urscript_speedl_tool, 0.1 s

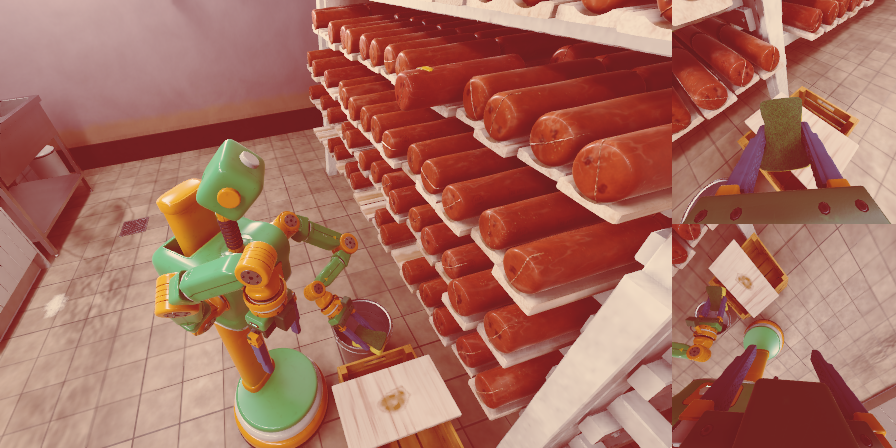R -142 579 345, 0 100 0, -48 0 -88, 80. L 41 926 567, 69 64 -33, -44 0 -90, 47. Camera 1617, -4 63 77, 100 7 0

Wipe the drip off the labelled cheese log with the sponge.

speedl(in_tool([0.000, 0.000, 0.000, 0.00, 0.00, 0.00]), a=5) # right
rq_move(0) # right
speedl(in_tool([0.229, -0.056, -0.055, 0.29, 0.03, -0.21]), a=5) # left
rq_move(112) # left
